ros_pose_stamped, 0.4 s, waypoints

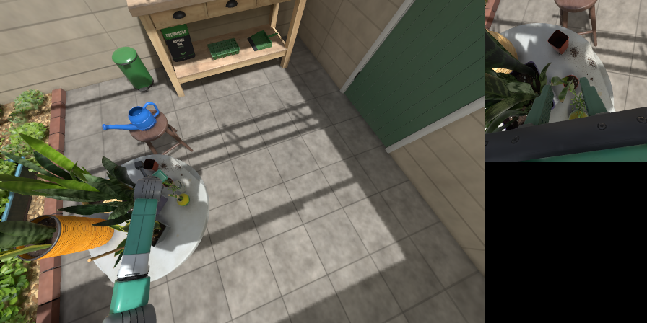R 432 413 813, 40 43 -81, 74 -68 0, 42. Camera 256 3 1523, 36 2 -93, 5 -100 0
pose: {position: {x: 0.4315, y: 0.4128, z: 0.8127}, orientation: {x: -0.870, y: -0.383, z: -0.284, w: 0.125}}
gripper: {position: 0.0421}

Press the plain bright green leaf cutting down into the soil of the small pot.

pose: {position: {x: 0.4209, y: 0.4022, z: 0.8181}, orientation: {x: -0.876, y: -0.367, z: -0.287, w: 0.124}}
gripper: {position: 0.0852}
